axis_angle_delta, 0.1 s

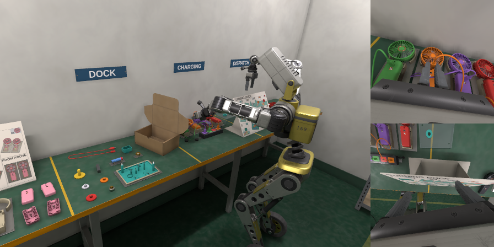R 381 -342 1111, 0 0 -100, 0 -100 0, 110. L 663 -22 884, 79 -25 -55, -31 -95 0, 12. Base. Camera -134 1325 1507, 50 -77 -40, -83 -56 5

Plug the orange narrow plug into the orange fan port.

right position: 0.0 0.0 0.0
left position: 0.1 -0.1 -0.2; rotation: 0.35 0.45 -0.82 0.2; gripper: 0.0
base: 0.0 0.0 0.0
